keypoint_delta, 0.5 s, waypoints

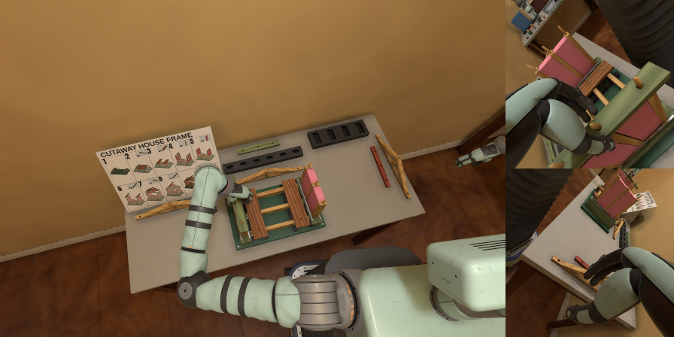R 774 983 463, 0 100 0, -100 0 -7, 41, tips 13 12 105, 17 66 105, 4 66 105. L -62 929 307, -12 99 -8, -97 -13 -18, 33, tips 14 -11 105, 18 -57 104, 3 -56 103. Base. Camera 1175, -2 91 42, 100 2 0

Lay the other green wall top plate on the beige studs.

R500500500t500500500i500500500m500500500 L534468521493499499509501502t498499499i500491501m500491502 B500500500
